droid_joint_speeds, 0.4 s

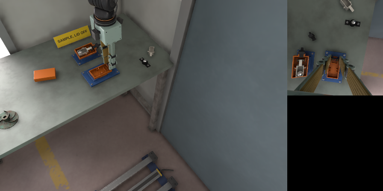R joints -30 56 94 1 29 29, 755 419 54, 0 1 -100, 0 -100 -1, 37. Torso joints 224. Camera 403 -267 835, 38 44 -81, 80 -59 6

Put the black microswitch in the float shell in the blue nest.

[-0.01, -0.01, 0.00, -0.04, 0.02, 0.05, 0.79, 0.000]
